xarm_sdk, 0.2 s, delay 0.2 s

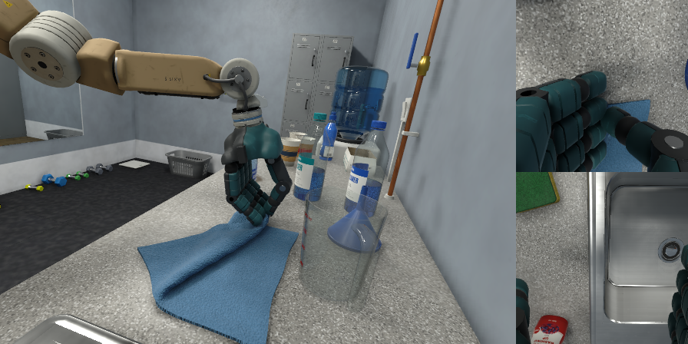R 661 -241 198, 0 0 -100, 0 100 0, 156, tips 0 -96 181, 43 93 184, 14 93 184, -14 93 184, -43 93 184. L 638 604 55, 25 12 -96, 97 1 25, 0, tips 0 13 180, 43 -6 184, 14 -6 184, -14 -6 184, -43 -6 184. Camera 765 64 292, -25 92 -28, 95 29 10
right.set_servo_cartesian([661.5, -241.2, 197.9, -179.8, -0.1, -180.0])
right.set_gripper_position(850)
right.move_thumb(0.0, -95.8, 180.6)
right.move_index(42.7, 92.8, 183.7)
right.move_middle(14.2, 92.8, 183.7)
right.move_ring(-14.2, 92.8, 183.7)
right.move_little(-42.7, 92.8, 183.7)
left.set_servo_cartesian([637.6, 603.5, 54.9, 165.4, -6.6, 92.5])
left.set_gripper_position(0)
left.move_thumb(0.0, 12.6, 179.9)
left.move_index(42.7, -5.8, 184.1)
left.move_middle(14.2, -5.8, 184.1)
left.move_ring(-14.2, -5.9, 184.1)
left.move_little(-42.7, -5.8, 184.1)

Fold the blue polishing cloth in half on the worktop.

right.set_servo_cartesian([662.3, -241.2, 197.4, -179.8, -0.1, -180.0])
left.set_servo_cartesian([647.6, 601.0, 53.8, 165.4, -6.6, 92.6])
left.move_thumb(0.0, -8.1, 169.8)
left.move_index(42.7, 4.3, 179.5)
left.move_middle(14.2, 4.3, 179.5)
left.move_ring(-14.2, 4.3, 179.5)
left.move_little(-42.7, 4.4, 179.5)
